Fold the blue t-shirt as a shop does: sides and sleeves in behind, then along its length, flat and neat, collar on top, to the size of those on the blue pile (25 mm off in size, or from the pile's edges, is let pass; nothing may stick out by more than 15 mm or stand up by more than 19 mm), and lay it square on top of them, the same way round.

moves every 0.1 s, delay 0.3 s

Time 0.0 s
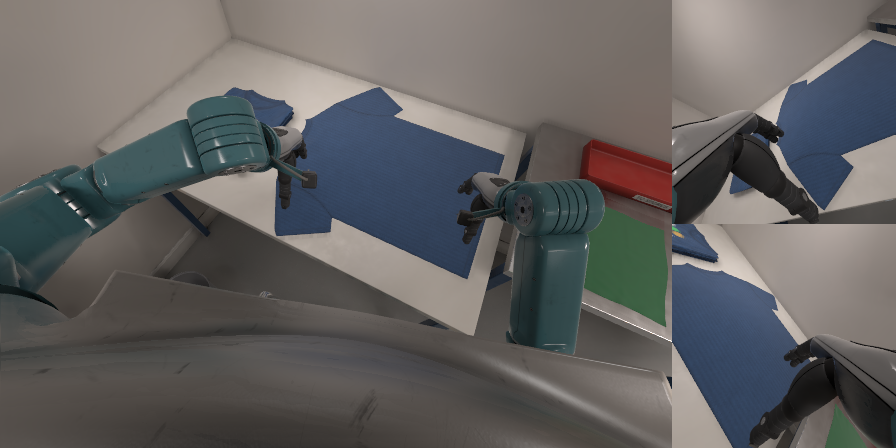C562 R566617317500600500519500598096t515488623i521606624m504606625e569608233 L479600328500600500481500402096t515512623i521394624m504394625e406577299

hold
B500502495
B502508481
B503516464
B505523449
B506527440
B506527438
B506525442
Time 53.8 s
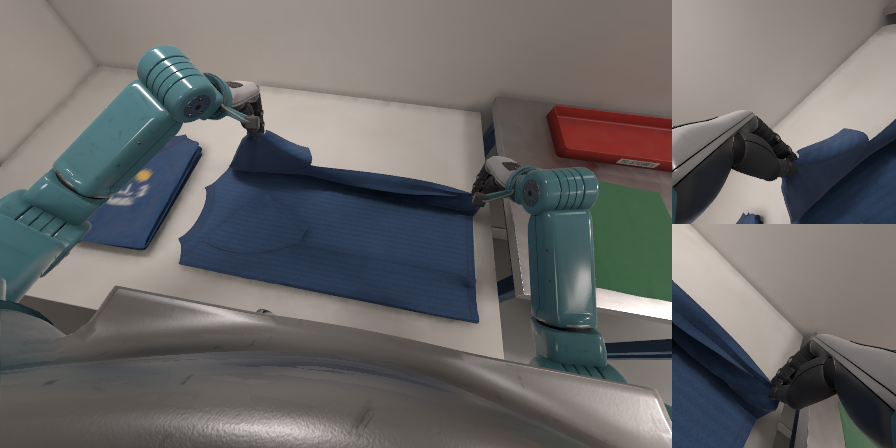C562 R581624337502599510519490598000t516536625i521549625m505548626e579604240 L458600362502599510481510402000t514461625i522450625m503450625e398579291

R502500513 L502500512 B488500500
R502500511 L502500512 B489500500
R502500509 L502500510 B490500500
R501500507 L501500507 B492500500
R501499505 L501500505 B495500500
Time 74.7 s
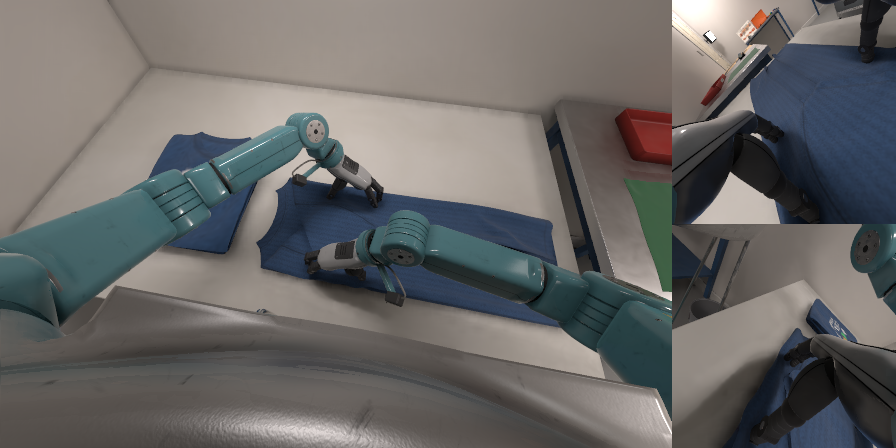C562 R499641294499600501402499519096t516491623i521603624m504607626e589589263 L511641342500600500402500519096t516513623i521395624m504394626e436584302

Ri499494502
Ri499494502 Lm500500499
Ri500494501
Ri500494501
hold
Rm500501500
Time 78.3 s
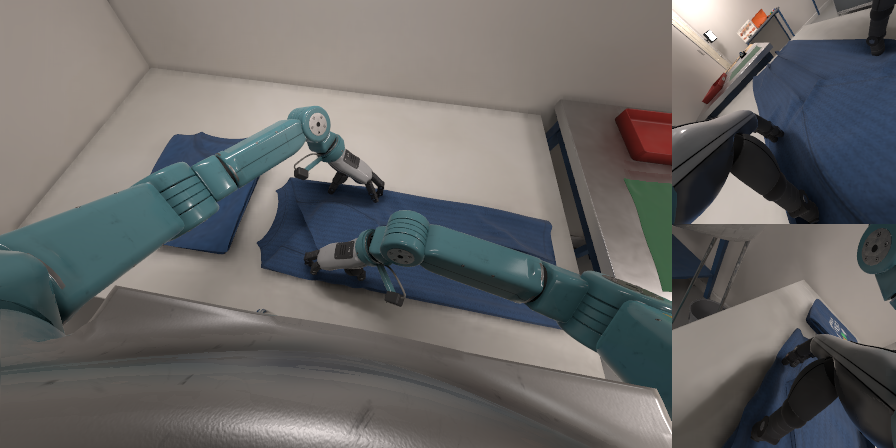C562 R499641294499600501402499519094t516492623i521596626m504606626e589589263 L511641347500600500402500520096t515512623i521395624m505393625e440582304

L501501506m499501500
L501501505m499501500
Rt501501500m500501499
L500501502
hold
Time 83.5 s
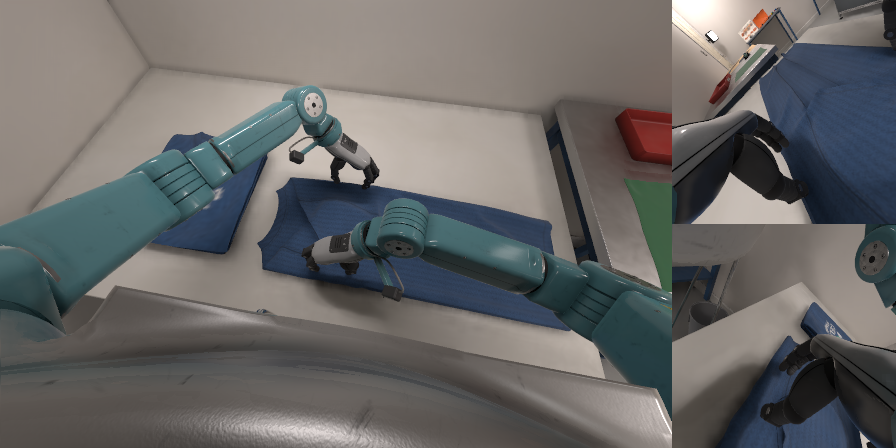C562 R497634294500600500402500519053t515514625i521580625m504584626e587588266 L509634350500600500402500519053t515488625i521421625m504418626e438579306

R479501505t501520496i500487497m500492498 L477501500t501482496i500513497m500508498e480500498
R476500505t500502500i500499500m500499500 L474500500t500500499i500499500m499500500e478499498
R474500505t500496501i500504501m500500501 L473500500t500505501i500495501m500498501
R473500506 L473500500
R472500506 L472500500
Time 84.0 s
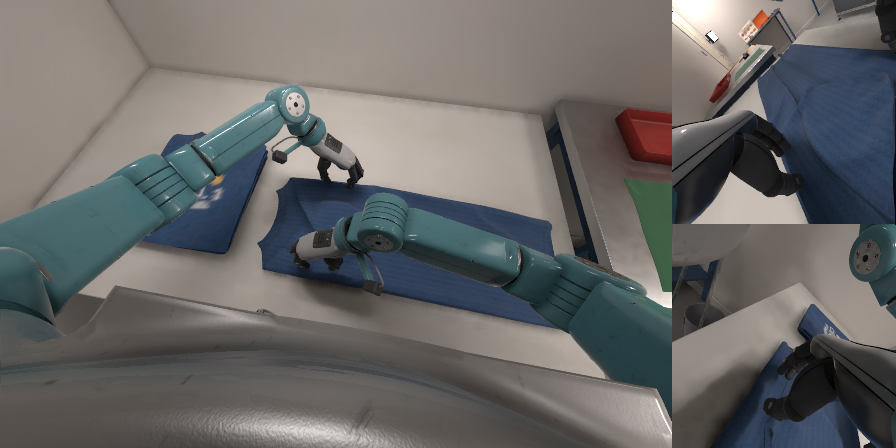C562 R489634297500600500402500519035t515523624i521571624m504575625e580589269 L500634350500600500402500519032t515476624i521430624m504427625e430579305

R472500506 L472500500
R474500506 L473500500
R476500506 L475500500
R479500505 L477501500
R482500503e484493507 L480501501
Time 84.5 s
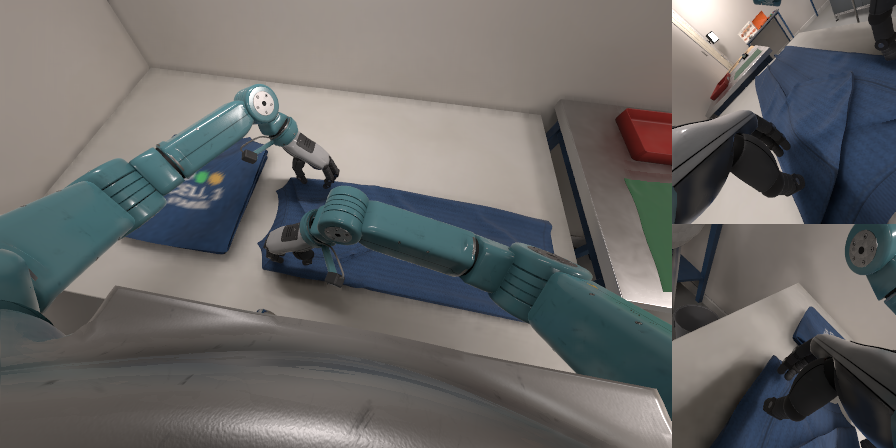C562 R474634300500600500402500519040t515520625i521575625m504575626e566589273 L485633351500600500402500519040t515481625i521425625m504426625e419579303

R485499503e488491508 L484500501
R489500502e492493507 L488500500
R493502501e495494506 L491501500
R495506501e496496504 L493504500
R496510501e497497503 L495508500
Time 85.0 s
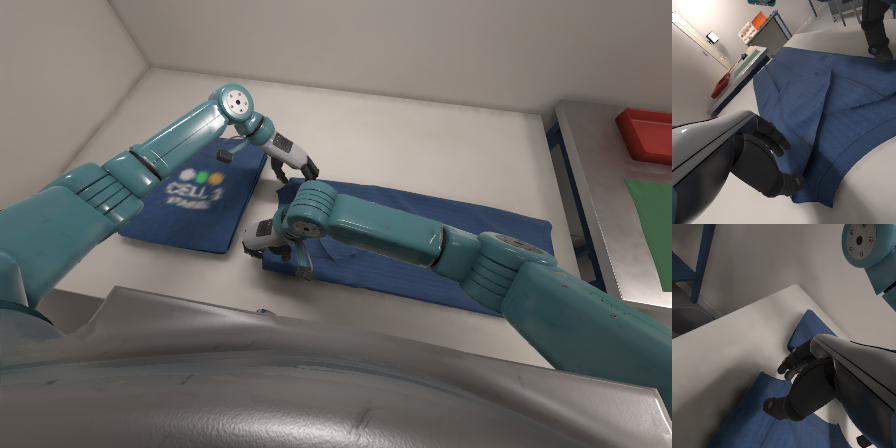C562 R463634303500600500402500519040t515520625i521575625m504575626e555586278 L473634351500600500402500519040t515481625i521425625m504426625e412578300

R497514500e498497503 L497512500
R498514501e497498501 L498514500
R499513501 L499513500
R500511500 L499511500
R500507500 L500507501
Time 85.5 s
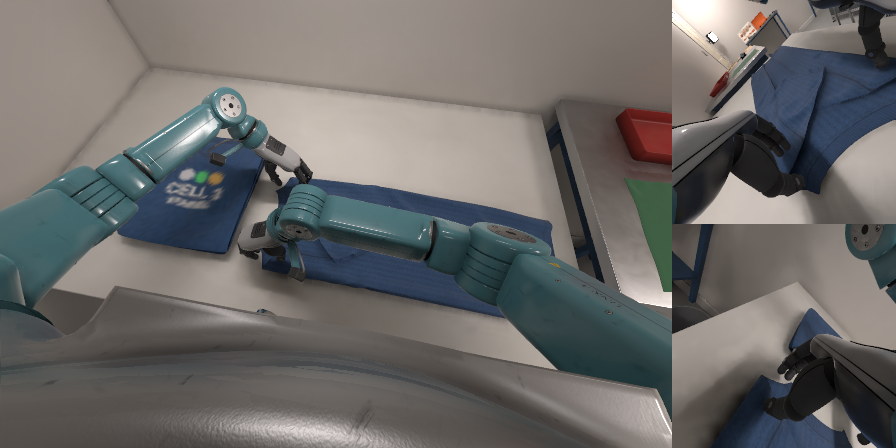C562 R461637303500600500402500519040t515520625i521575625m504575626e553584279 L470636351500600500402500519040t515481625i521425625m504426625e411579299

L500503502
L501501504
L501501506
L501501507
L501500507
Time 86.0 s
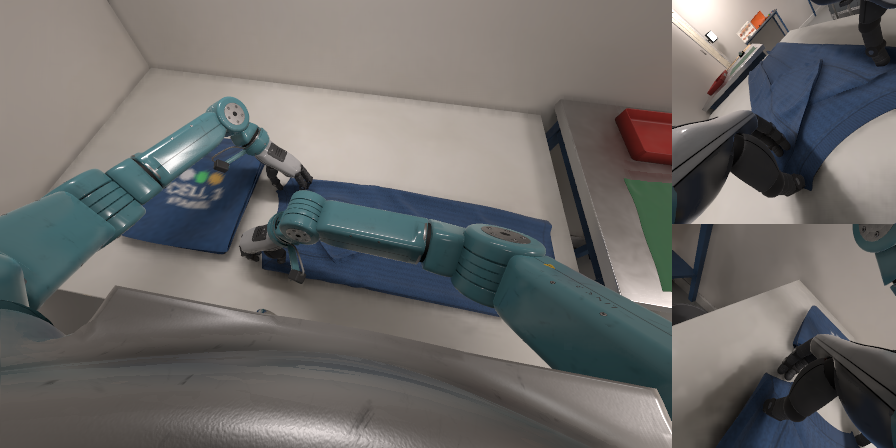C562 R460641303500600500402500519041t515519625i521575625m504575626e552584279 L470641352500600500402500519040t515481625i521425625m504426625e413580300

Rt500501499 L501500507
L501501506m499499500
L500501505i501500500
L500500504
R501503500
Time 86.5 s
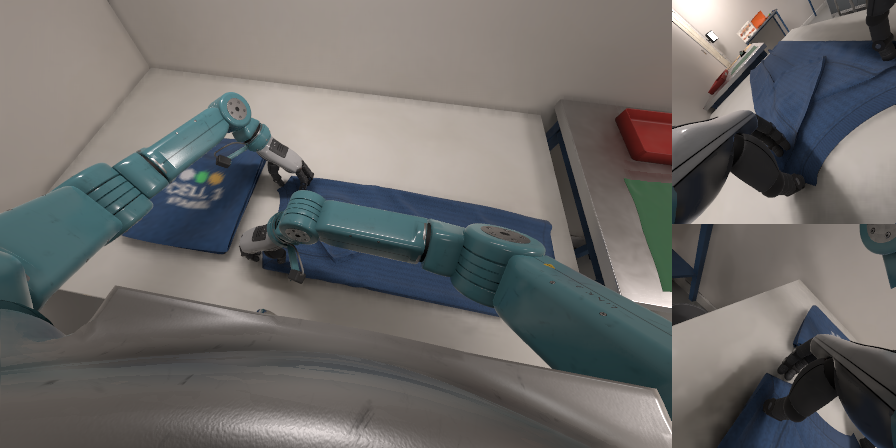C562 R460641303500600500402500519041t515519624i521575625m504575626e552584279 L471641355500600500402500519040t515481625i521425625m504426625e417579302

Li500501500
Rt500501501
L500501500
Li499500500
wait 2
Rt500501500 Lm501500500
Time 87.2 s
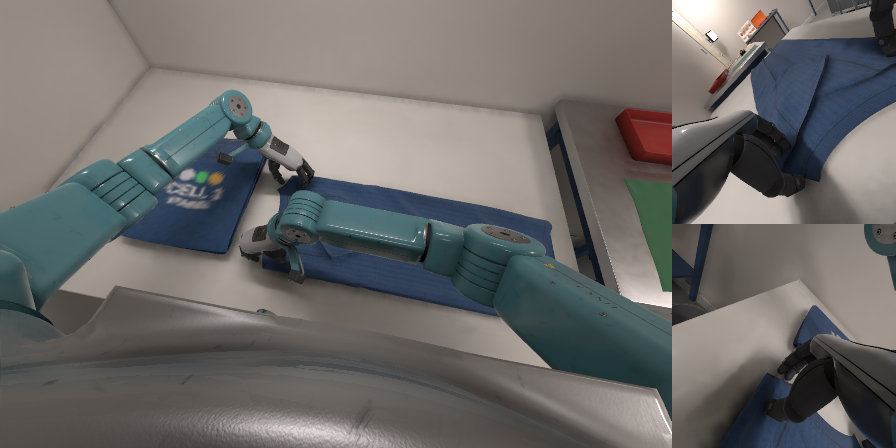C562 R460641303500600500402500519041t515519624i521575625m504575626e552584279 L471641356500600500402500519041t515481625i521426625m504425625e417579303

L500502501
hold
L500501500
L500501500
R501504500500500500500 L500502500500500499500
R501504500500500499500 L500503500500500498500
R501504500500500498500 L499504500499500497500
R500504501500500498500 L499504501499500497500
L499504501500500498500m499500501
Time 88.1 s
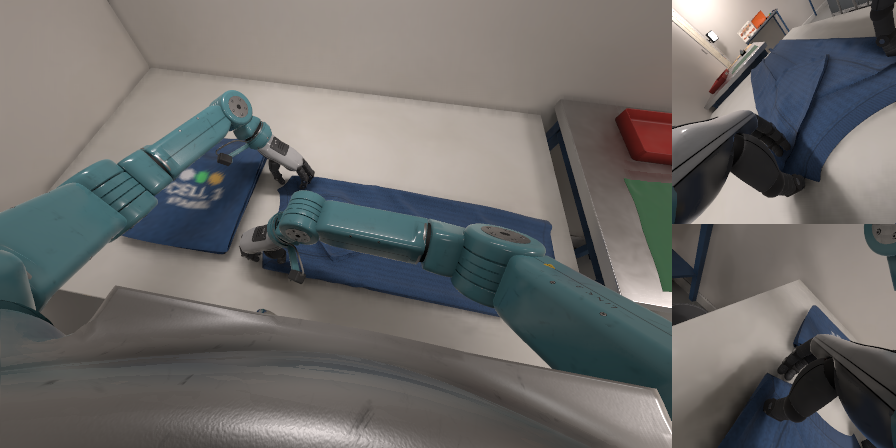C562 R460641303501600500402501519041t515519624i521575625m504575626e551584279 L471641356501600500402501519040t515481625i521426625m505426625e417579302

L500504500500500499500
R501504500500500500500
Rt501502500 Lm500499501
Lt499499499i500499500
Rt501503500i500498500m500497500 Lt499496499i500501500m500502500
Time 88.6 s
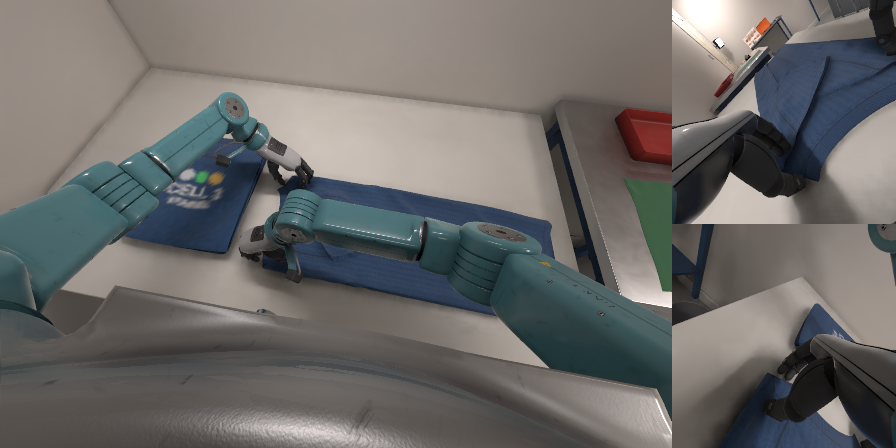C562 R460642303503600500402503519041t515519624i521575625m504575626e550584280 L471642356505600499402505519040t516482625i521426625m504426625e418580302

Rt501505500i500495500m500494500 Lt500494500i500504500m500505500
Li500504500m500505500
Ri500495500m500494500 Lt500496500i500504500m500505500
Rt500505500i500495500m500494500 Lt500495500i500504500m500505500
Ri500495500m500494500 Li500504500m500505500
Rt501506500i500495500m500494500 Lt500495500i500504500m500505500
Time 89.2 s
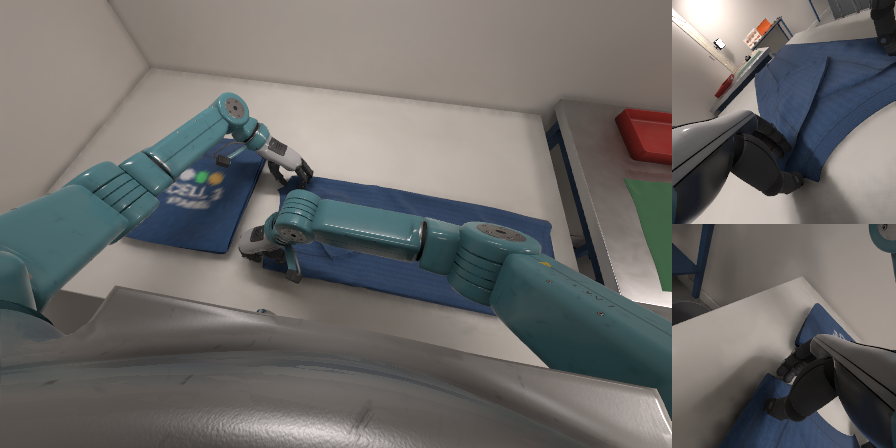C562 R460641303504600500402504519034t515520624i521570625m504569626e550584280 L471642356506600499402506520032t515477625i521430625m504430625e418580302

Rt501506500i500495500m500494500 Lt500495500i500504500m500505500
Rt501502500i500495500m500494500 Lt500495500i500504500m500505500
Ri500495500m500494500 Lt500495500i500505500m500505500
R501504501i500495500m500493499 Lt500495500i500505500m500505500
Ri500494500m500493499 Lt500494500i500505500m500505500
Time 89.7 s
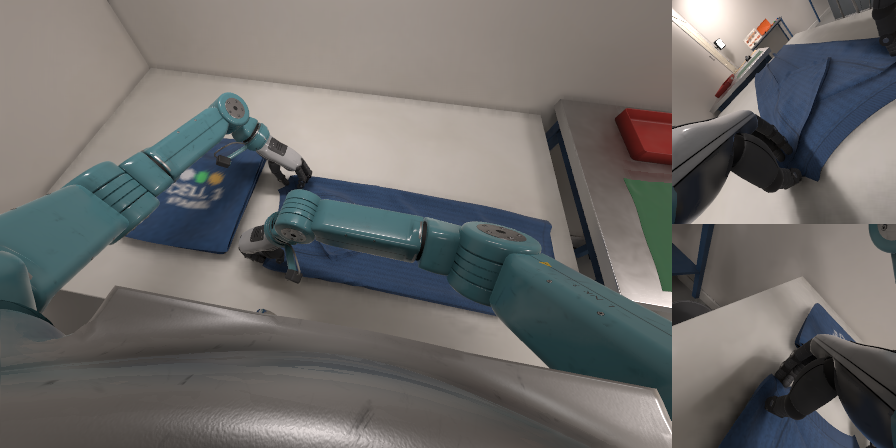C562 R460641303504600500402504519024t514522625i521562626m504560626e550583280 L471642356506600499402506520020t515471625i521435625m504436625e418580302

Ri500494500m500494500 Lt500494500i500506500m500505500
Ri500494500m500495500 Lt500493500i500506500m500506500
Ri500494500m500494500 Lt500492499i500507499m500500499
Ri500494499m500495499 Lt499491499i500502499
Rt501510498i500495498m500497498 Lt501484495i499512496m500506498
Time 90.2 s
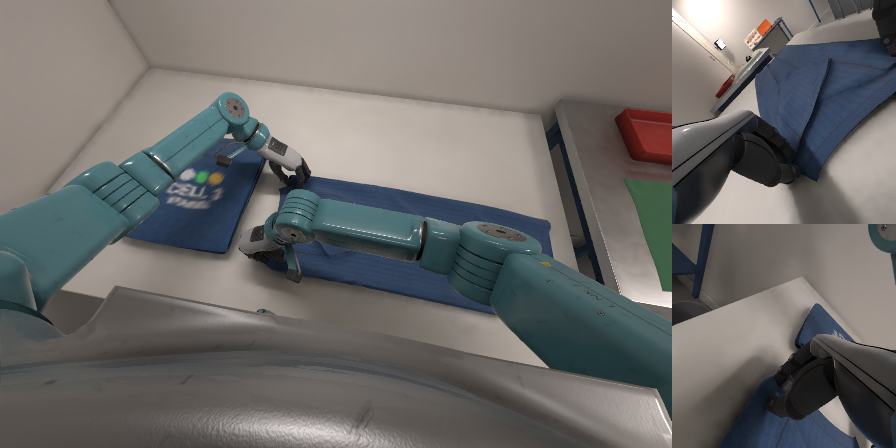C562 R460641303504600500402503519015t515522625i521554626m504552626e550583280 L472641356506600499402506520011t516466626i521439626m504441626e418580302

Rt502525494i499487494m500493496 Lt502472488i498520492m500512496
Rt504537487i498481490m501490494 Lt504464479i498528487m501516494
Rt505536485i498481489m501489494 Lt504467481
Rt505536484i497480489m502489494
Rt505536484i497479488m502488494
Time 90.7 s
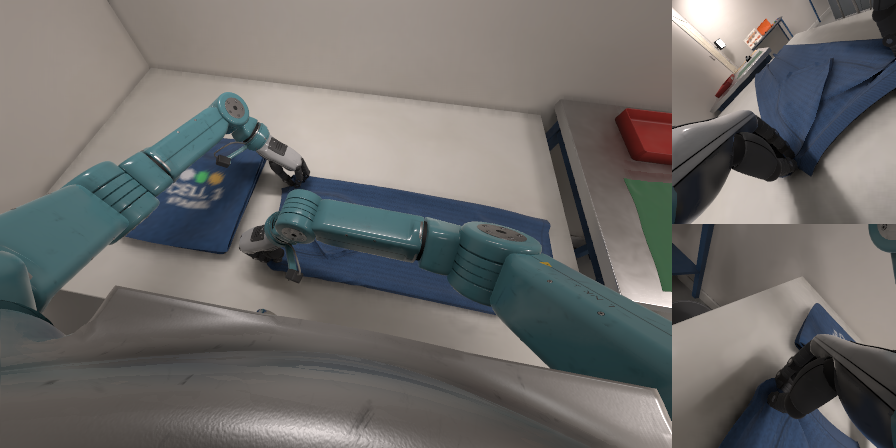C562 R460642304504600500402503519001t515529624i521545623m504546624e550583280 L471641356506600499402506519000t516458624i520444625m504443625e418580302

Rt505537483
Ri497478487m501488493
Rt505538483
R501503500 L498504500
R504498499 L501499499
R507492499 L505493499
R510487498 L509488498
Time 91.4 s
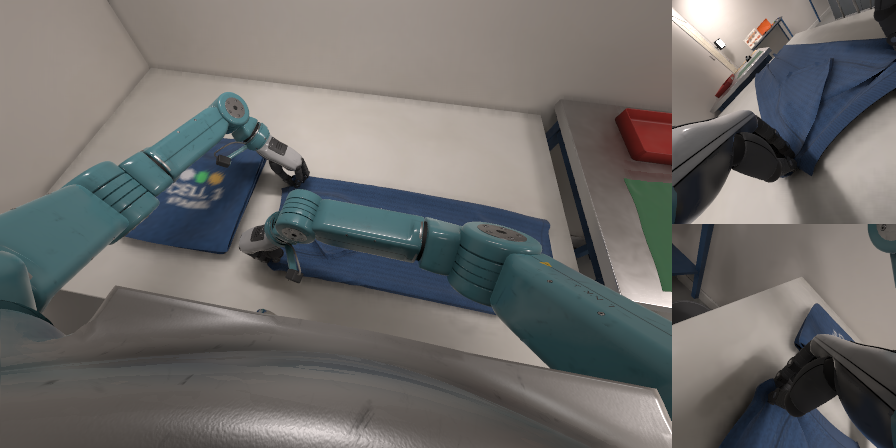C562 R460641304503600500402503519000t515530624i521545624m504546625e550584280 L471641356506600499402506519000t516458624i521445625m505444625e418580302

R512485498 L511485498
R513484497 L512484497500500499500
R514483497 L514482497
R515481497 L515481497
R516479497 L516480497
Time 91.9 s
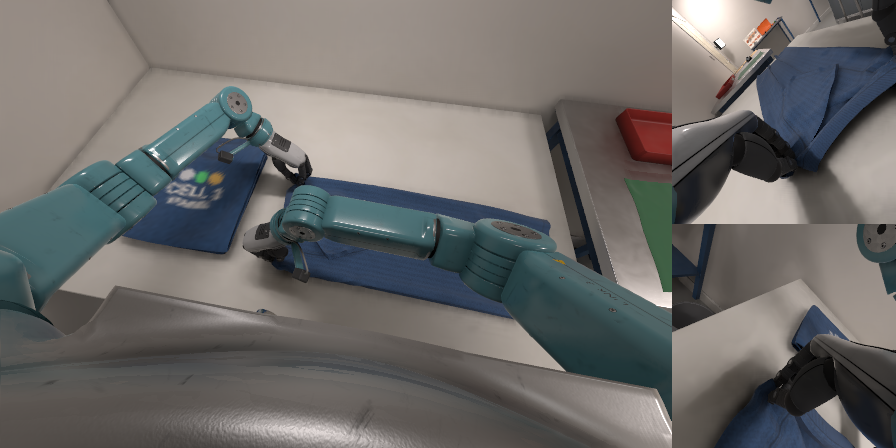C562 R465636302503600500402503519000t515531624i521546624m504546625e557583281 L475636355505600499402505519000t516458624i521445625m505448624e417579302

R517479496 L517479497499500499500
R518478496 L518477496e502493506
R519477496 L520476496500500499500
R520477496499500501500 L520477496500500499500
R520476496 L520477496
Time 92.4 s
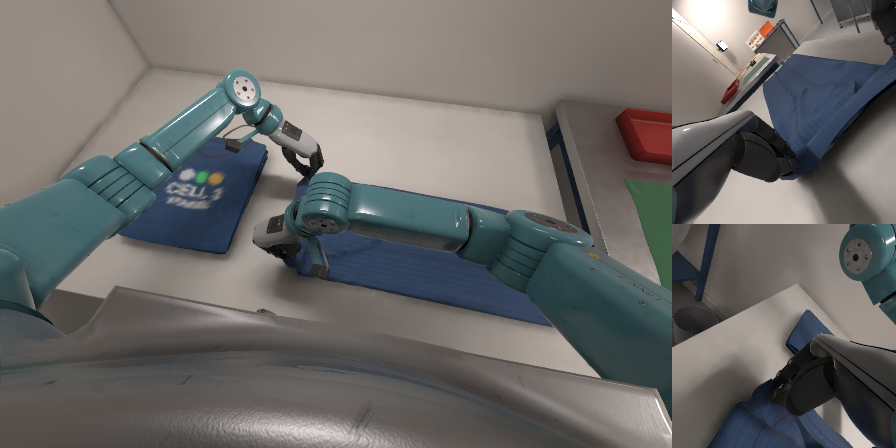C562 R472626301503600500402503519000t515531624i521546624m504546625e565580282 L483627353506600499402506519000t516458624i521445625m505448624e417578303

R521476496 L521476496500500499500
R521476495 L521475496500500499500
R522476495 L521476495
R522476496500500500500 L522476495499500499500
R522476496 L522476496
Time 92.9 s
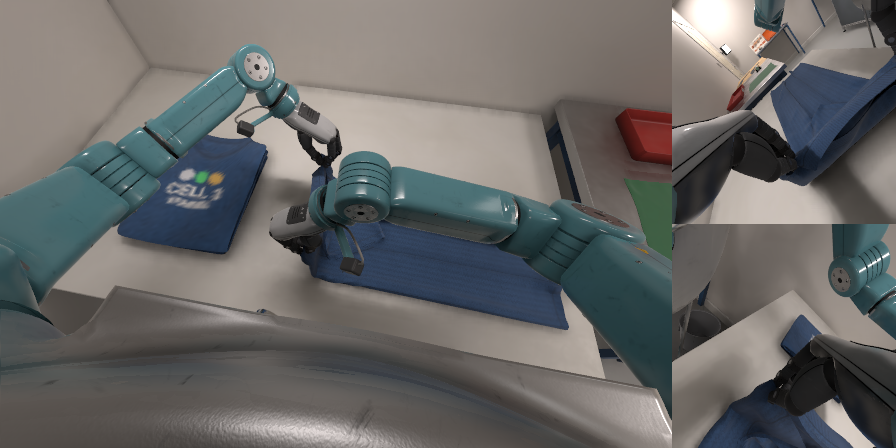C562 R484612298502600500402502519000t515531624i521546624m504546625e578575283 L495612351508600499402508519000t516458624i521445625m505448624e421574308

R522476496 L523476496500500499500
R522477495e521484500 L522477495500500499500
R522478495 L522477495500500499500
R522478496 L522478496500500499500
R522479496 L521479496500500499500
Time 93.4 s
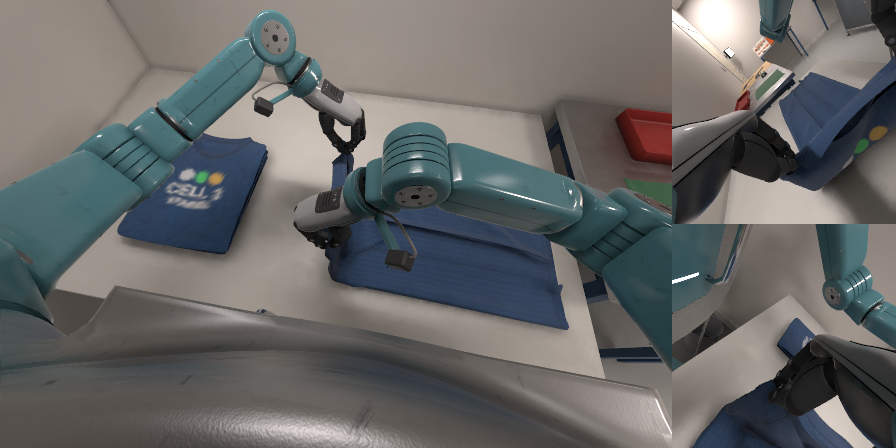C562 R496599295501600500402501519000t515531624i521546624m504546625e589568282 L506600348509600498402509519000t516458624i521445625m505448624e428570311

R521480496500500500500 L521481495500500499500
R520481495 L521482495500500499500
R520482495 L520482496500500499500
R520484496 L519483496
R519485497 L518484496500500499500
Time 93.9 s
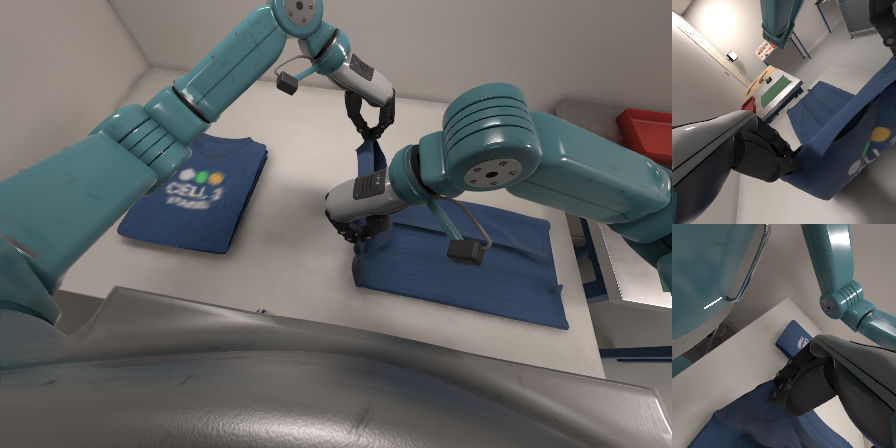C562 R507588293501600500402501519000t515531624i521546624m504546625e599561279 L518588345511599498402511519000t516458624i521445625m505448624e437565315

R518486497500500501500 L518486497
R517487496 L517487497500500499500
R516488497 L516488497500500499500
R514489497 L514489497
R512490497 L513490497500500499500
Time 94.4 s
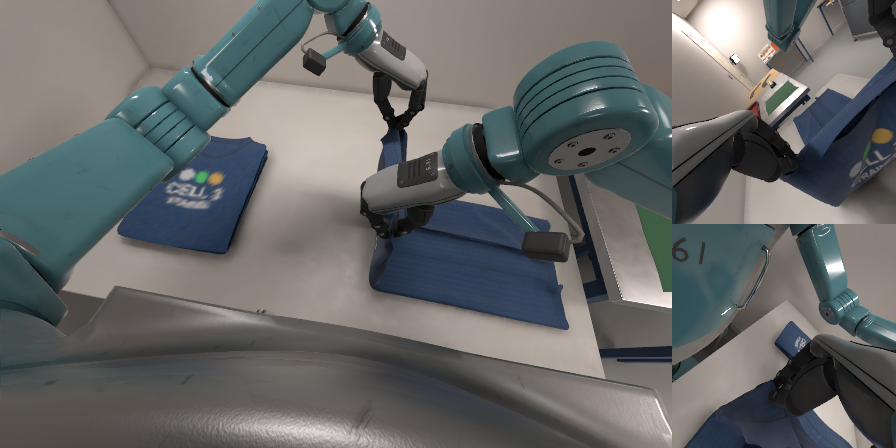C562 R518580291500600501402500519000t515531624i521546624m504546625e608556274 L528580343512599498403512519000t516458624i521445625m505448624e445560316

R512491498 L512492497
R511493498 L511493498
R509495498 L509494498
R505497499 L505496499
hold
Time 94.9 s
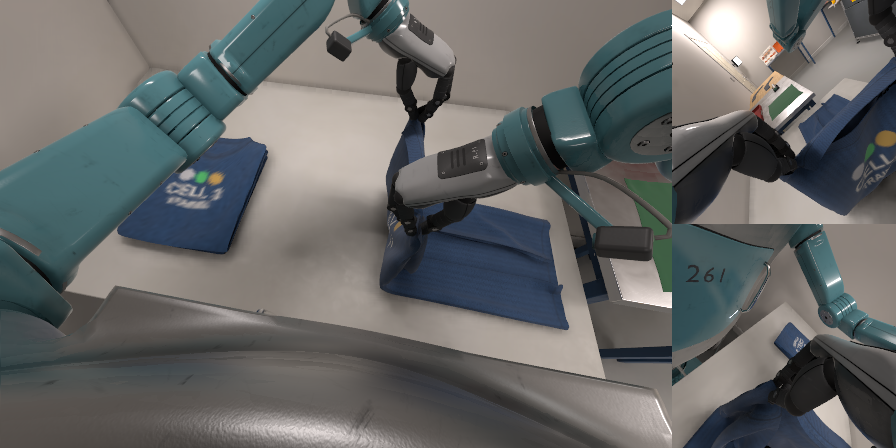C562 R525574289500600501402500519000t515531624i521546624m504546625e613553270 L535575342513599498403513519000t516458624i521445625m505448624e450557317

hold
R500500500
hold
hold
hold
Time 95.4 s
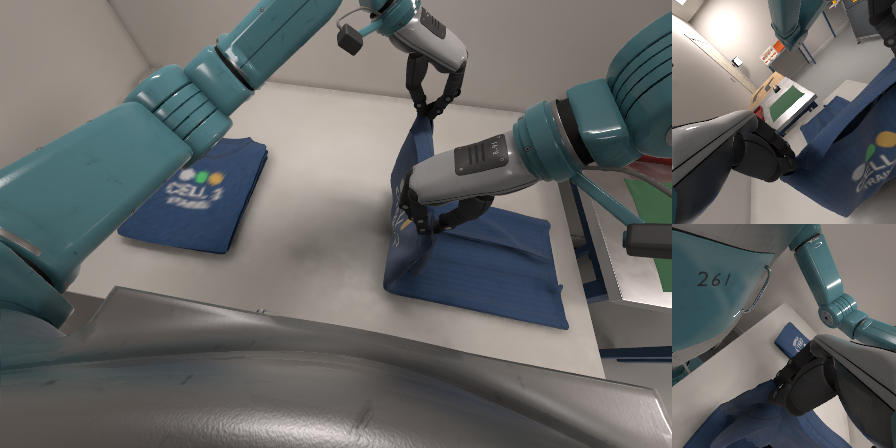C562 R526573289500600500402500519000t515531624i521546624m504546625e614552269 L537573341513599498403513519000t516458624i521445625m505448624e452556317

L500499500
hold
hold
hold
hold
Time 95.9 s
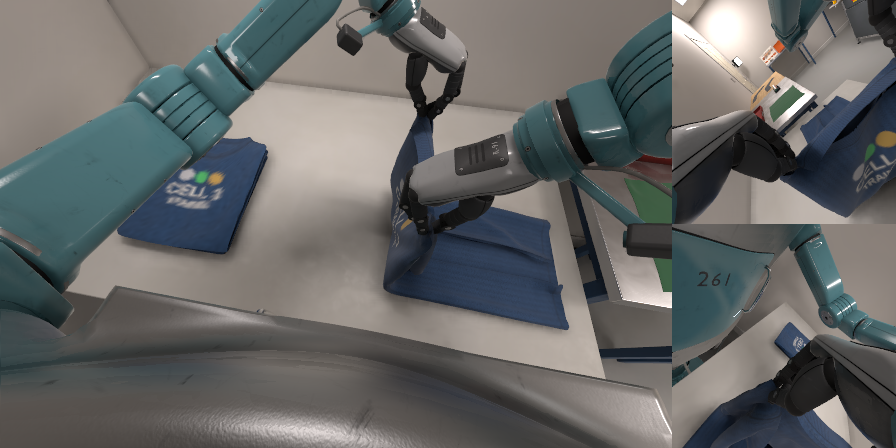C562 R527573289500600500402500519000t515531624i521546624m504546625e614552269 L537573341513599498403513519000t516458624i521445625m505448624e452556317

hold
hold
hold
hold
hold
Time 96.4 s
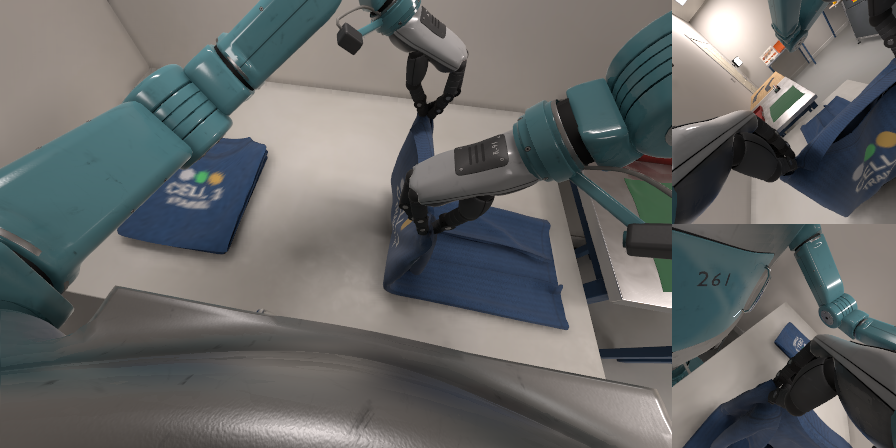C562 R527573289500600500402500519000t515531624i521546624m504546625e614552269 L537573341513599498403513519000t516458624i521445625m505448624e452556317

R506497499 L505497499
R512493498500500501500 L512494498
R518491496 L518491496
R520490495500500502500 L521490495
R523492495500500502500 L522491495e517487499
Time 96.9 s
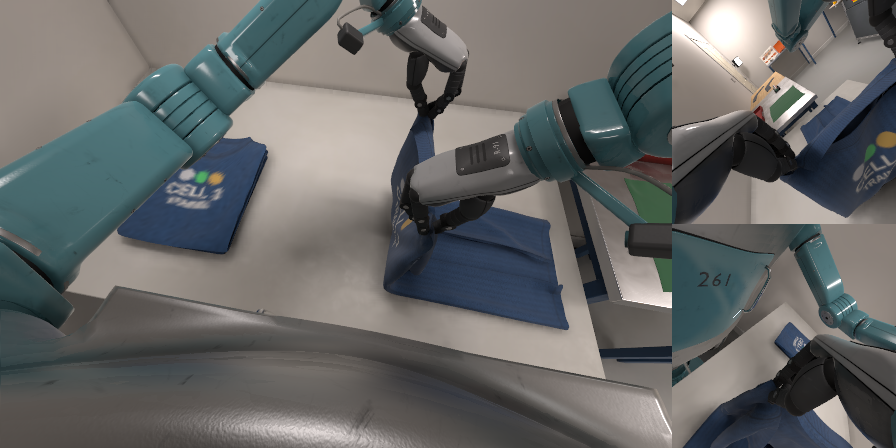C562 R527573288500600500402500519000t515531624i521546624m504546625e615552268 L538573341513599497403514519000t516458624i521445625m505448624e452556317

R525495495500500502500 L524495495e516485499
R526501494 L526501495e515486498
R525506495500500501500 L526506494e515489497
R524509495500500502500 L523509495e514491497
R522510495 L521510496500500499500e513493496
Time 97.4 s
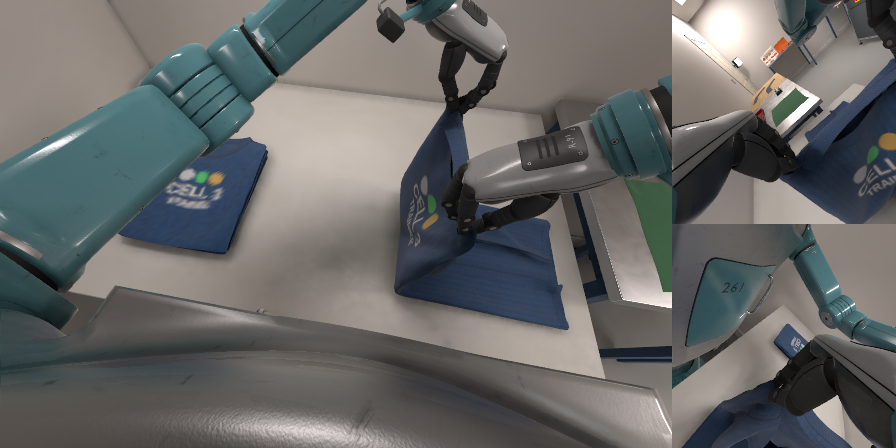C562 R538568286497600501402496519000t515531624i521546624m504546625e624549255 L549568339513599497403513519000t516458624i521445625m505448624e461550316

R518510496500500501500 L518509496e511494496
R514508498 L514507497e510492498
R508505499 L508505499
R503501500500500500500
L500500500
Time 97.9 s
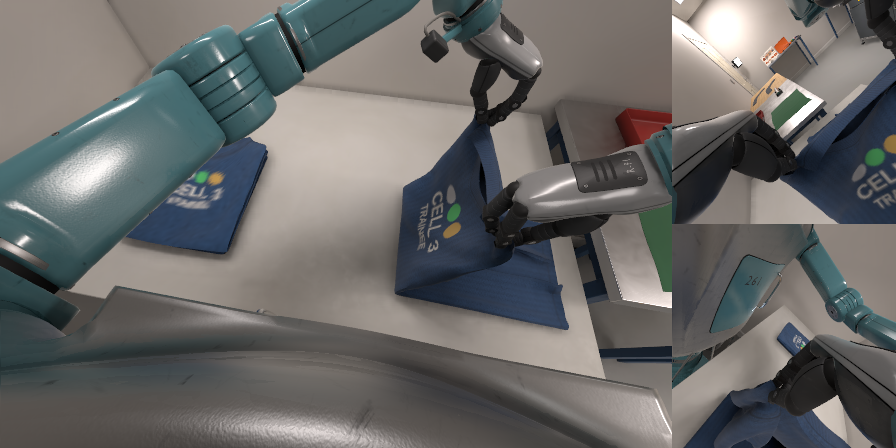C562 R550573283494600501402494519000t515531624i521546624m504546625e630546238 L560573336513599497403514519000t516458624i521445625m505448624e469545315

hold
hold
R499500500 L499500501 B500499500
R498500500 L498500501 B500498499
R497500501 L496500501 B500498498
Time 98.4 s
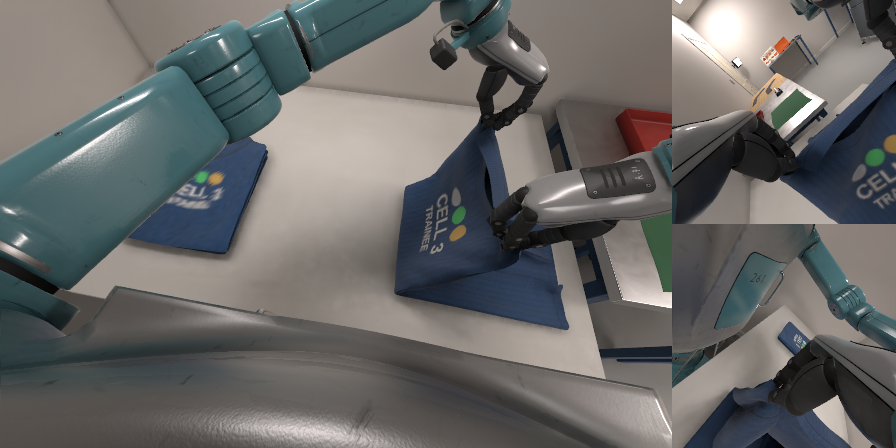C562 R552574283493600501402493519000t515531624i521546624m504546625e631545235 L563574335514599497403514519000t516458624i521445625m505448624e470543314

R496500501500499500500 L495500501500499500500 B500497497
R494500502 L492500503 B500496497
R493500503500499500500 L491500503500499500500 B500495496
R491500503 L489500503500499500500 B500494495
R490500503500499500500 L487500504 B501493494
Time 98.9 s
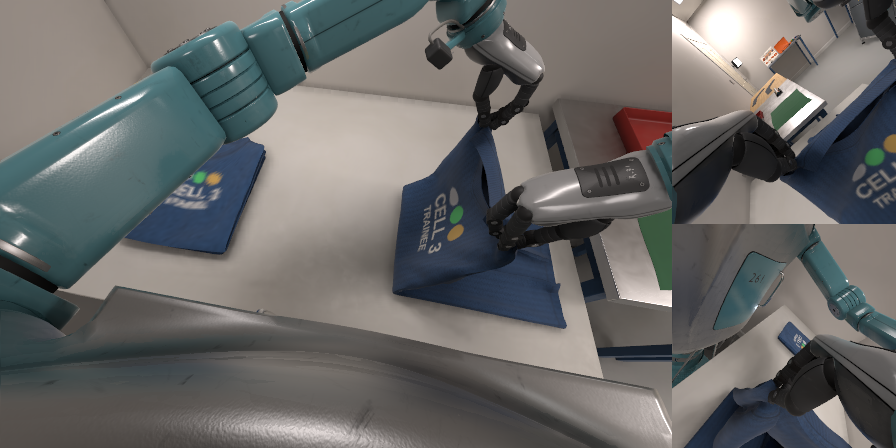C562 R551574283494600501402493518000t515531624i521546624m504546625e631547237 L561574336514599498403514518000t516458624i521445625m505448624e468544315

R488500503500498500500 L486500504500499500500 B501492493
R487500504 L485500504500498500500 B500490492
R486500504500498501500 L482500505500498500500 B500489491
R485500504 L481499504500498500500 B501489490
R483500505500498500500 L479500505499498501500 B501489490
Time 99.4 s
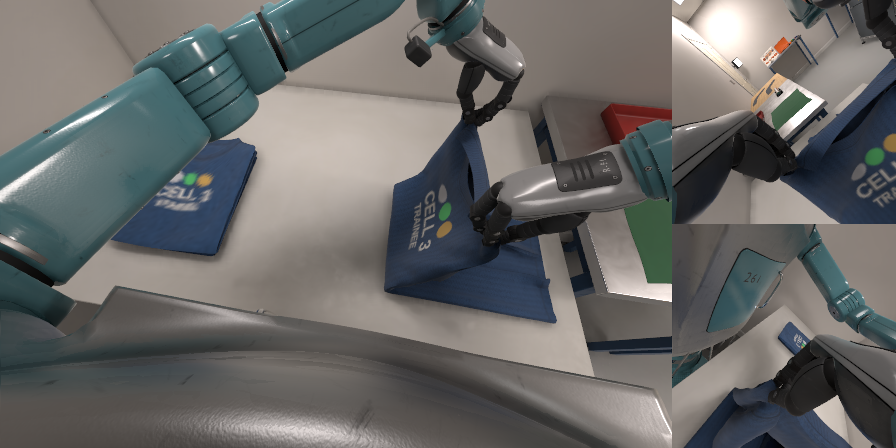C562 R545574285493600501402493516000t515531624i521546624m504546625e628550245 L554574338514599498402514516000t516458624i521445625m505448624e461546317

R482500506501498500500 L477501506499498501500 B500488490
R481500505501498500500 L477500506500498500500e477501503 B500487489
R480499504500497500500 L476499505500498500500 B501486488
R479500505500497500500 L475500506500497500500 B501485488
R478500506500497500500 L473501506500497500500 B501485487
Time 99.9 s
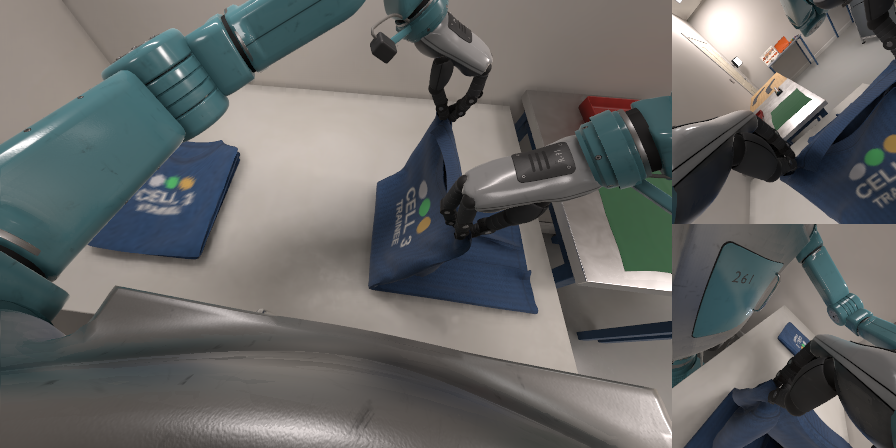C562 R537574288493600501401493513000t515531624i521546624m504546625e623554255 L543574341514599498402514512000t517458624i521445625m505448624e451548319

R478500505 L472499505500497500500 B500485487
R477499504500498500500 L471499504500498500500 B500484486
R476500504500497500500 L471500505500498500500 B501484486
R476500505500497500500 L471500505500497500500 B501484486
R476500505500497500500 L470501505499497500500 B501483486
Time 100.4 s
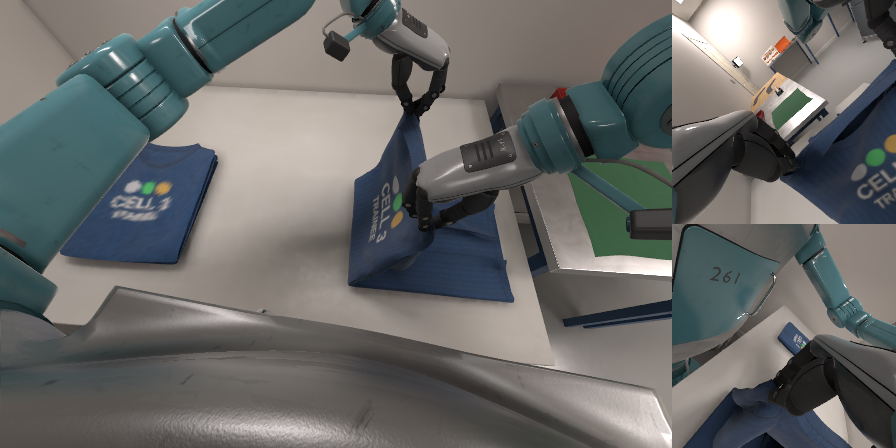C562 R526574291493600501401493508000t515531624i521546624m504546625e615556267 L531574344514599499401514508000t517458624i521445625m505448624e438549320

R475499504501497501500 L469500504499497500500 B501483486
R476500503501497501500 L470500504500497501500e474498495 B500483486
R475500504500497500500 L470500504500497501500 B500483485
R475500503500497500500 L469500503500497500500 B501483485
R475499503500497500500 L470500503500497500500 B501483486
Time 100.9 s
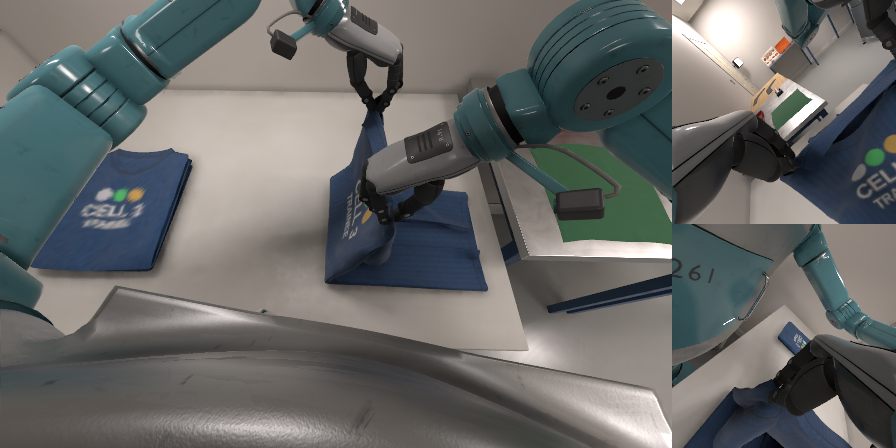C562 R513574293493600500400493503000t515531624i521546624m504546625e604557278 L515574347514599500401514503000t517458624i521445625m505448624e425552318

R475500503500497500500 L470500503500497500500 B501484486
R476500502500497500500 L471499502500498500500 B501484486
R476500502500497501500 L471500501500498500500 B500484486
R477500502 L472501501499497500500 B500484487
R478499501501498500500e481495509 L473500501500497500500 B501485487
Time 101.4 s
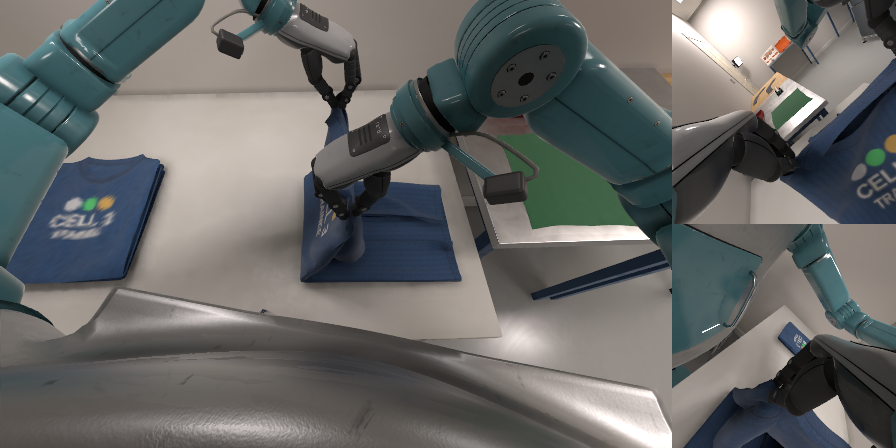C562 R499574295493600499400493496000t515531624i521546624m504546625e590556287 L497574349514599501401514496000t517458624i521445625m505448624e410551313

R478500501501497500500e481494508 L473500501500498501500 B501485488
R479500501500497500500 L474500501500498500500 B501486488
R480500500500498500500 L476500500500497500500 B500487488
R481500500500498500500 L477500500 B500488489
R482500500500498501500 L478500500500498500500 B500488490
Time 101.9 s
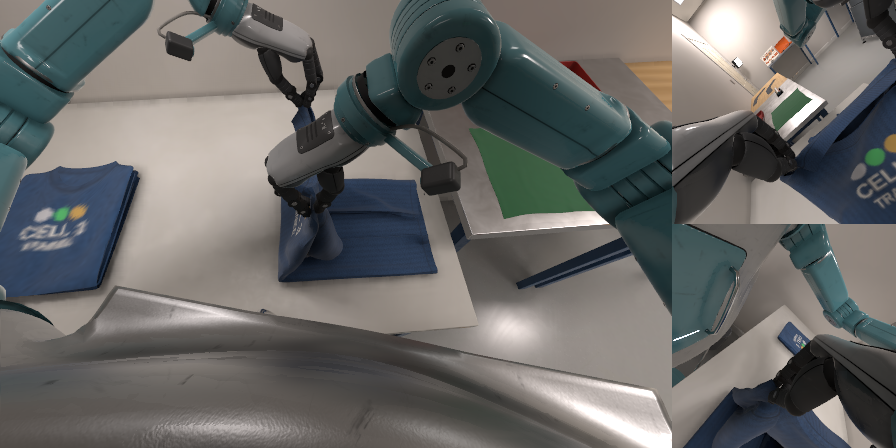C562 R488574296493600500401493492000t515531624i521546624m504546625e580555292 L484574350514599501401514492000t517458624i521445625m505448624e400551308

R484500501500498501500 L480500500500498500500 B501488491
R485500501500498500500 L482500500499498500500 B501489491
R486499500 L483500500 B501491492
R487500499500499500500 L484500500500498500500 B500492493
R488500500500499500500 L485500499 B500493494
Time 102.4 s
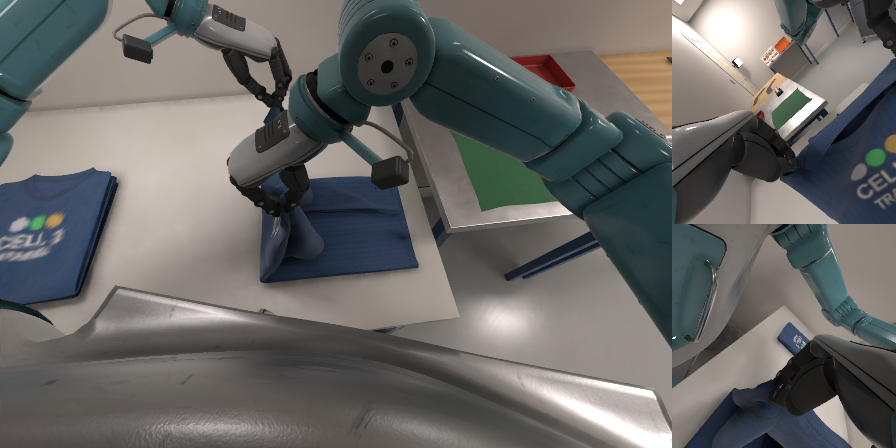C562 R477574297493600499401493488000t515531624i521546624m504546625e570554294 L471574350514599502402514488000t517458624i521445625m505448624e391551302

R490499499 L488500499e491494493 B500493494
R492499500501499500500 L490500500500499501500e493495495 B500494495
R494500500 L492500500 B500495496
R495500500500499500500 L494499499 B501497497
R496500500 L495499499 B501498498
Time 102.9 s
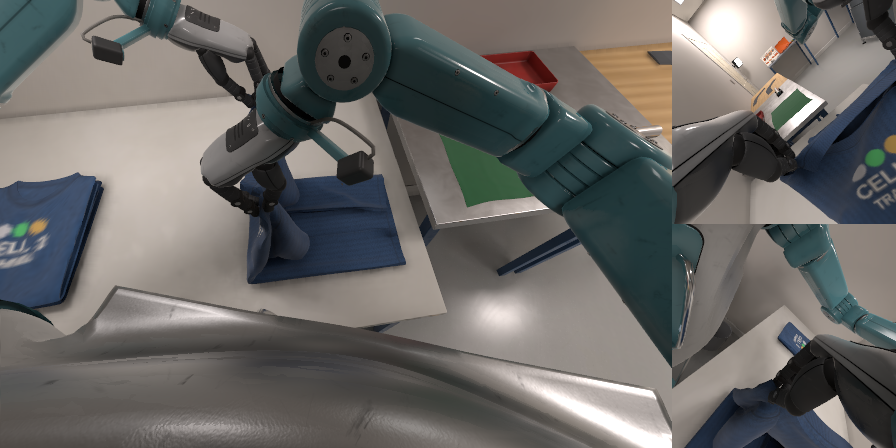C562 R471574297493600499401493486000t515531624i521546624m504546625e564553296 L463574350514599502402514485000t517458624i521445625m505448624e386549298

hold
hold
L500500500
hold
R500500500
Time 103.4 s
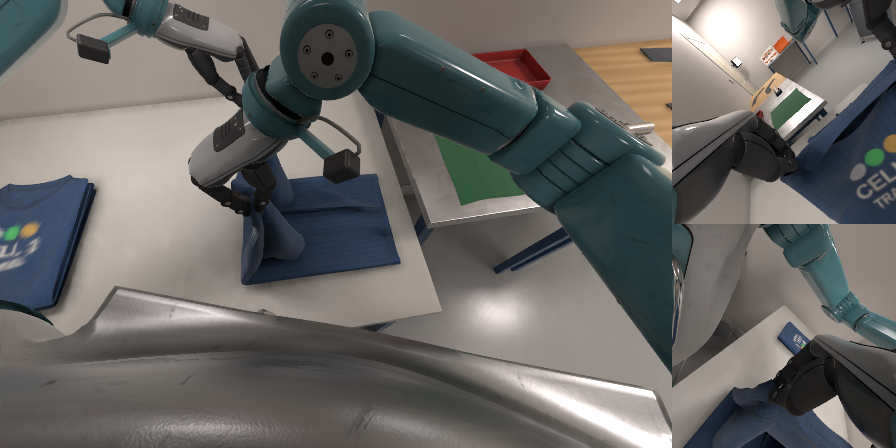C562 R469574297493600499401493484000t515531624i521546624m504546625e562553296 L460574349513599502402513485000t517458624i521445625m505448624e385548296

hold
hold
hold
hold
hold
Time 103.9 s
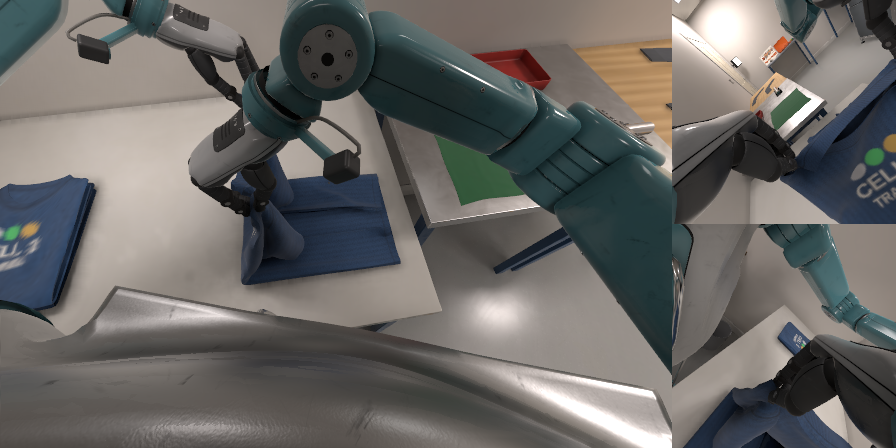C562 R469574297493600499401493484000t515531624i521546624m504546625e562553296 L460574349513599502402513485000t517458624i521445625m505448624e385548297

hold
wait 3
R503502500 L503502500
R506504501 L506504501
R509505502500500501500 L509506501
R510506502 L510506501500500501500
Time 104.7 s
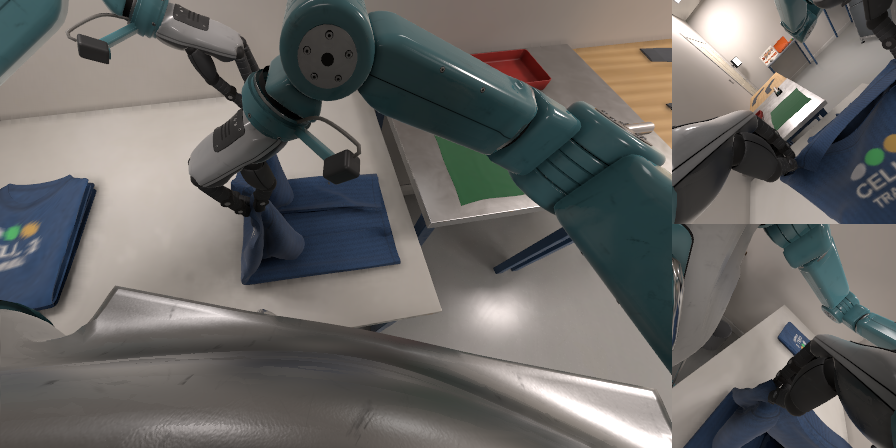C562 R469574296493600499401493484000t515531624i521546624m504546625e562553296 L461574350513599502402514485000t517458624i521445625m505448624e385548297

R510507501 L511507501500500502500
R511508501 L511507502
R512509502500500501500 L513508502500500501500
R513509502 L514509502499500502500
R514510502499500501500 L515510503
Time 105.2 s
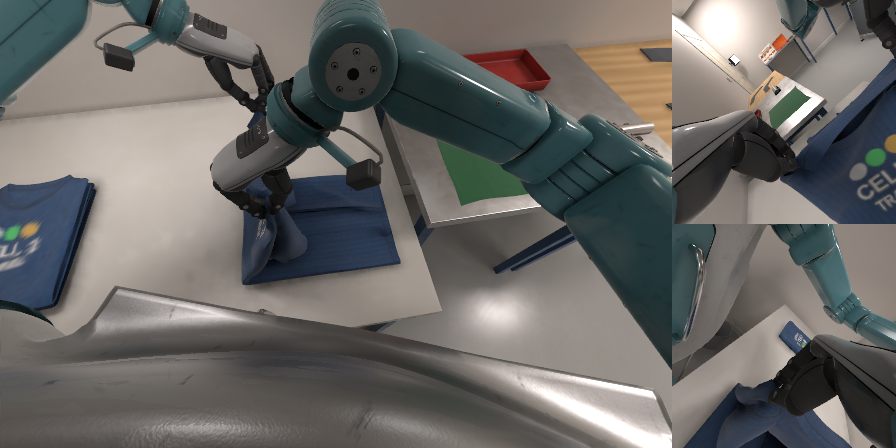C562 R474578297492600499402492484000t515531624i521546624m504546625e568556294 L466577350511599502402512485000t517458624i521445625m505448624e388550300

R515511502 L515511503500500502500
R516512502 L516512502500500502500
R516513502500500501500 L517512502500500502500
R517513503 L517513503500500502500
R517514503500500501500 L518514503500499502500
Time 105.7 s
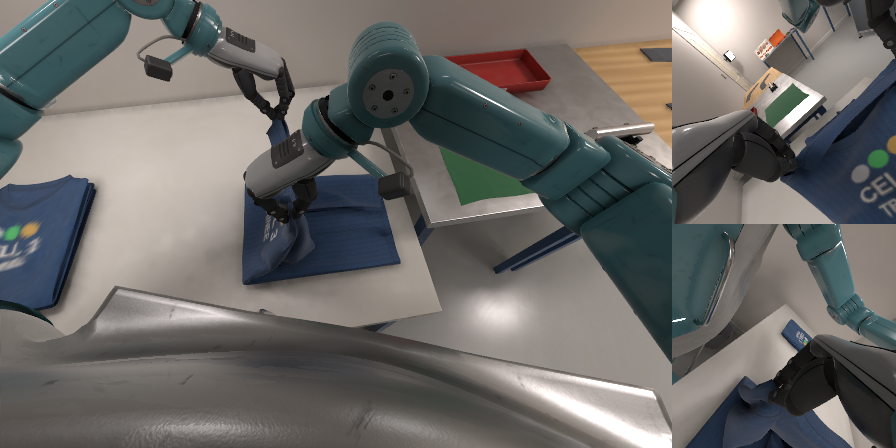C562 R482583298490600498402490484000t515531624i521546624m504546625e576561291 L474583351508600501401508485000t517458624i521445625m505448623e394553304

R518515503t505538483 L518515503500499502500
R518516502499500501500 L519516502500500502500
R518516502 L519515503500500502500
R518516502500500501500 L519516503500500503500
R519517503500500501500 L519517503500500503500
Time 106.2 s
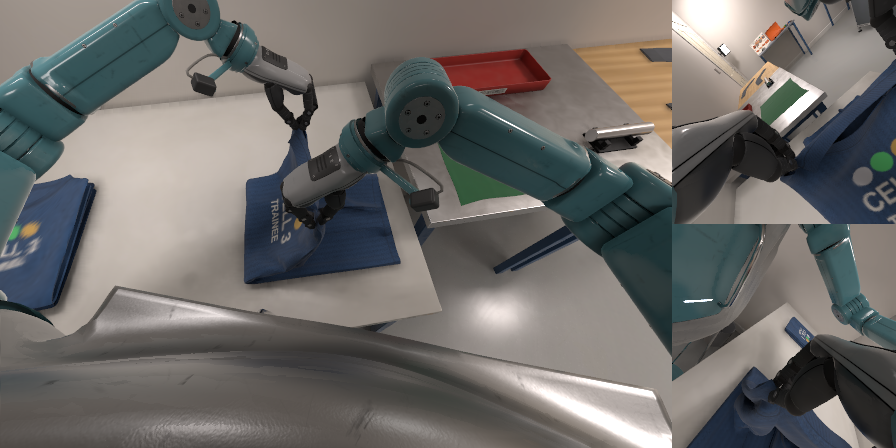C562 R491591299488599498402488485000t515531624i521546624m504546625e585566285 L483591353504600500401504484000t517458624i521445625m505448623e402556308

R519518503500500501500 L520518503500500502500
R519518503500500501500 L520518503500500502500
R519518503500500501500 L520518502500500502500
R519519503499500501500 L520519502500500502500
R519519503499500501500 L519519503500500502500
